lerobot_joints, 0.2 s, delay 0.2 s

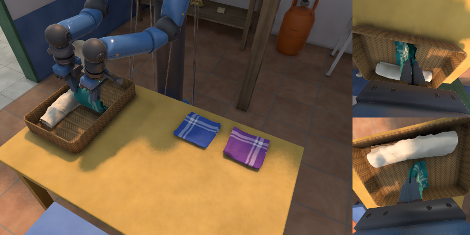R joints -19 17 88 0 -105 -72, 514 -66 136, 0 0 -100, -100 -1 0, 3. L joints -16 16 88 14 -100 -70, 515 33 135, 0 -24 -97, 100 1 0, 8. Torso joints 763. Base. Camera 1028 649 810, -61 -32 -72, -48 88 2
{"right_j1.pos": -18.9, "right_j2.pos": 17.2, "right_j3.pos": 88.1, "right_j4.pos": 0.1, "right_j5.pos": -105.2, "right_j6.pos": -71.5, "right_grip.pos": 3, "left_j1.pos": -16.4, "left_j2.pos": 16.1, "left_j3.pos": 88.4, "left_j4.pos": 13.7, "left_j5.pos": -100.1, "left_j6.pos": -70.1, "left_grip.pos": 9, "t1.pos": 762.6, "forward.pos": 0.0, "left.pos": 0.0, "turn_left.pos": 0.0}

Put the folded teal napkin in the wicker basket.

{"right_j1.pos": -17.5, "right_j2.pos": 23.3, "right_j3.pos": 79.9, "right_j4.pos": 0.0, "right_j5.pos": -102.9, "right_j6.pos": -72.9, "right_grip.pos": 0, "left_j1.pos": -15.2, "left_j2.pos": 22.1, "left_j3.pos": 80.6, "left_j4.pos": 13.6, "left_j5.pos": -98.4, "left_j6.pos": -71.7, "left_grip.pos": 4, "t1.pos": 762.5, "forward.pos": 0.1, "left.pos": 0.0, "turn_left.pos": 0.0}
